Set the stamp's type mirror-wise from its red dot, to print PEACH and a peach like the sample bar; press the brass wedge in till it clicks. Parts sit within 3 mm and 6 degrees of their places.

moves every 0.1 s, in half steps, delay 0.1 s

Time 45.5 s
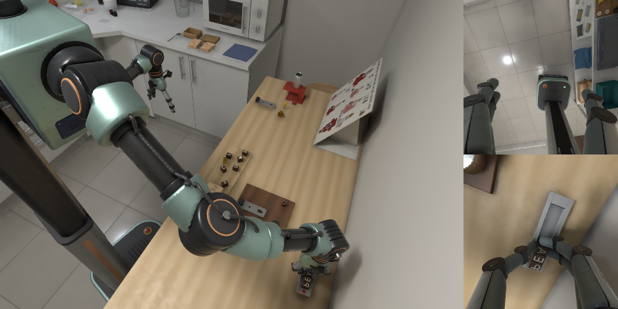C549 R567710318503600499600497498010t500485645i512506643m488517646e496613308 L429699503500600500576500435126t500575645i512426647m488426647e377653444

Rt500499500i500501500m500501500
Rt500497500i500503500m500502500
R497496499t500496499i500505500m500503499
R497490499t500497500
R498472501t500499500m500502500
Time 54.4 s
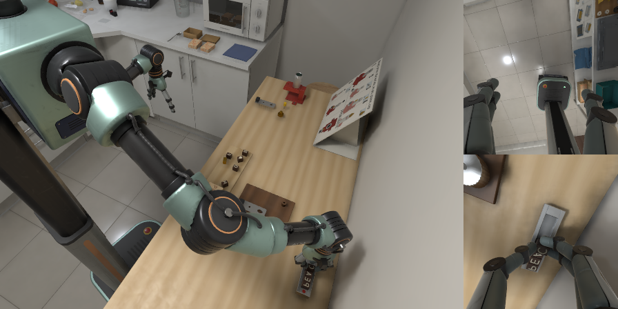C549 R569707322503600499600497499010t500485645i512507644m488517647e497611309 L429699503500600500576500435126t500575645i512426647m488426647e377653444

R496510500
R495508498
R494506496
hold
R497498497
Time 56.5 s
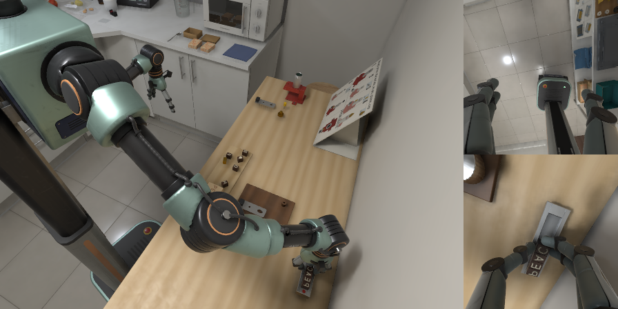C549 R568710321503600499600497499016t500482645i512510644m488521647e496614310 L429699503500600500576500435126t500575645i512426647m488426647e377653444

R498456512t500498500i500506501m500500499
R494458545i500507502m500498500
R493466585501498502500i500506502m500498500
R491476611t500499500i500504501
R486480622501498502500
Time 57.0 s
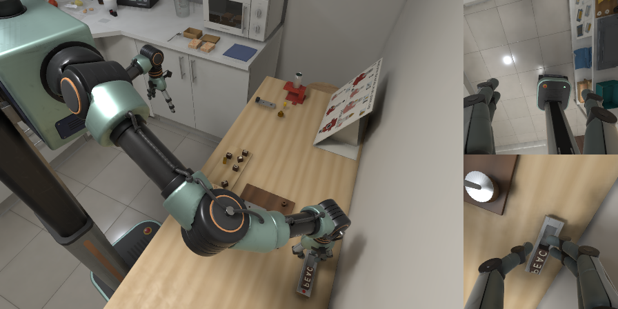C549 R568703330503600499600497500023t500479645i512518646m488521647e498609308 L429699502500600500576500435126t500575645i512426647m488426647e377653444

R472486623500496500500i500502500
R456490621500496500500
R440494613501498502500
R430496610501498502500
R424498601501496502500
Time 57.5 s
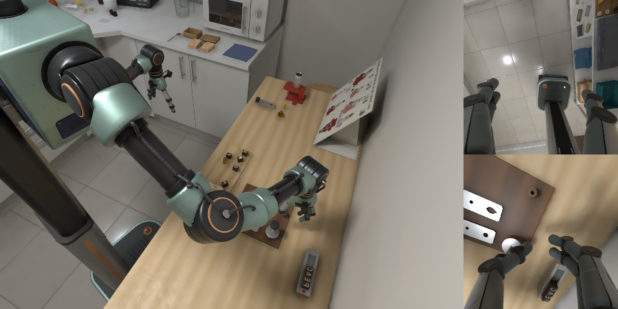C549 R559700362502600499600498502025t500478645i512520646m488521647e496622316 L429699503500600500576500435126t500575645i512426647m488426647e377653443

R417502598501496502500
R408504593501496502500
R399508586
R393510571500496500500
R388512560501496502500
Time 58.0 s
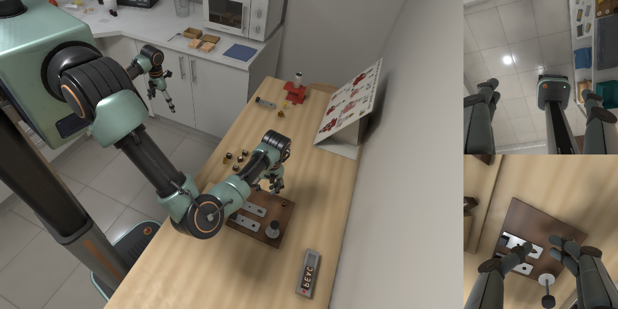C549 R537701387501600499600499505025t500478645i512520646m488521647e485638327 L429699503500600500576500435126t500575645i512426647m488426647e377653443

R388512549
R398510537501498502500
R413510526
R429510518
R451506511
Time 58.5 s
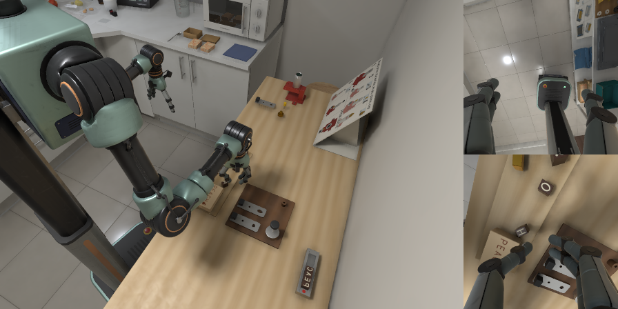C549 R513704398500600500600500508025t500478645i512520646m488521647e464651334 L429699503500600500576500435126t500575645i512426647m488426647e377653443

R470504506
R485504500
R495504498
R499502498500498500500
R499500498
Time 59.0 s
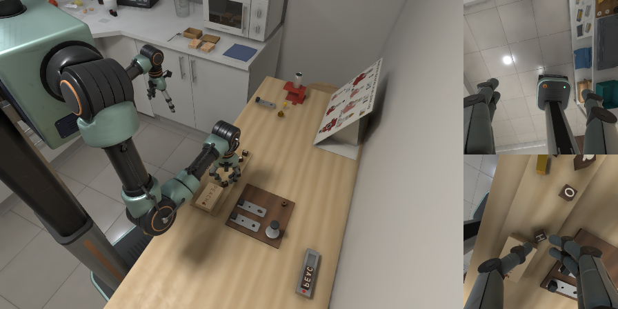C549 R503706400500600500600500508025t500478645i512520646m488521647e457653336 L429699503500600500576500435126t500575645i512426647m488426647e377653443

hold
hold
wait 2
R499500498
hold
hold
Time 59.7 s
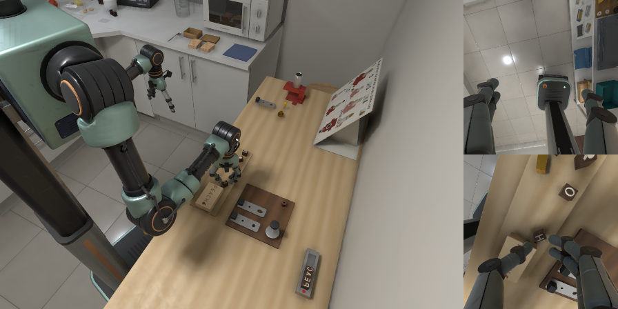C549 R504706400500600500600500508025t500478645i512520646m488521647e457653336 L429699503500600500576500435126t500575645i512426647m488426647e377653443

hold
R497514499500502500500
R500528500
R499530498
R498522501t500504500i500497501m500495500
R497512499t500505500i500496500
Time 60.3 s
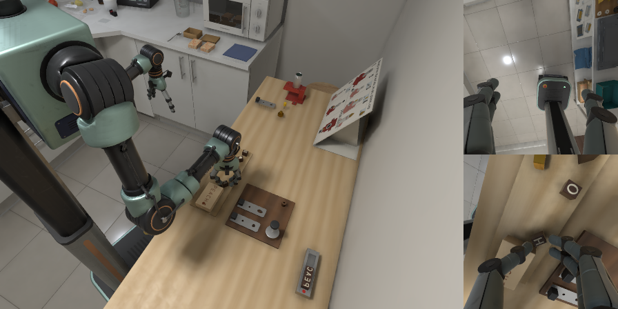C549 R504711400500600500600500508025t500478645i512520646m488521647e456653337 L429699503500600500576500435126t500575645i512426647m488426647e377653443

R498504501t500505500i500495500m500494500
Rt500505500i500495500m500495500
Rt500502499i500498499m500498499
Rt500506497i500495498m500497498
Rt500509496i500492497m500495497
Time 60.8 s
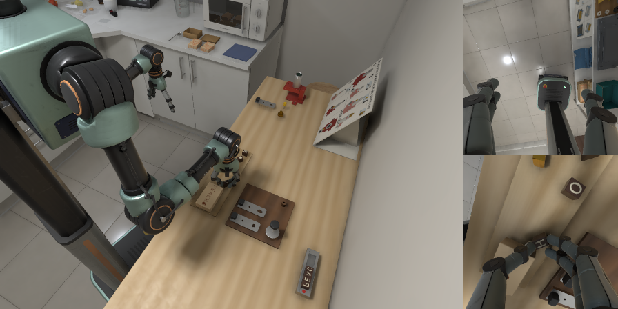C549 R504713400500600500600500508015t500483646i512517647m488514647e455653337 L429699503500600500576500435126t500575645i512426647m488426647e377653443

R497496499t500509496i500491497m500495498
R497478499t500509497i500490497m500495499
R502458495502498499500t500508497
R525450488502484499500i500489496
R553454477500466500500i500488496
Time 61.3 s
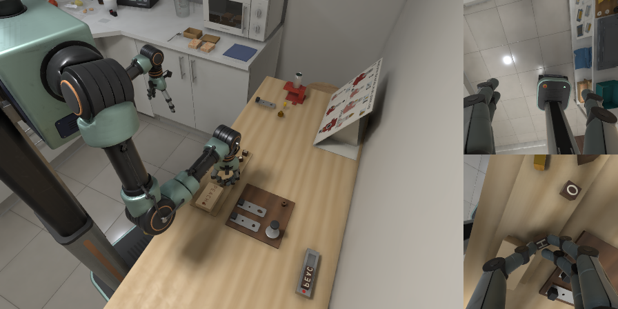C549 R504709400500600500600500508010t500486644i512518647m488508644e456653336 L429699503500600500576500435126t500575645i512426647m488426647e377653443

R585464464500446500500
R603472450501432502500
R607478438501426502500
R600482427503422501500
R596484416503418501500
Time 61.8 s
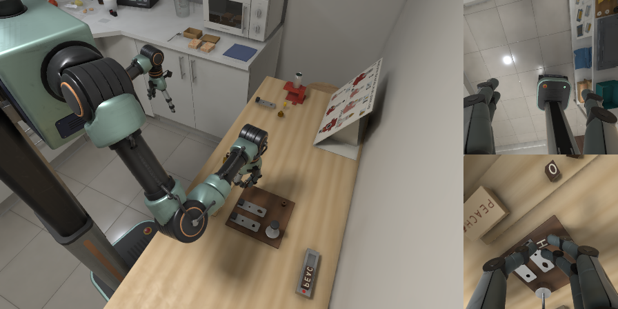C549 R526701390499600500584501554009t500486644i512518647m488507644e479641325 L429699503500600500576500435126t500575645i512426647m488426647e377653443

R591488410503416501500
R586492407504416499500
R580494405504416499500
R573496404502420499500
R566500402502422499500
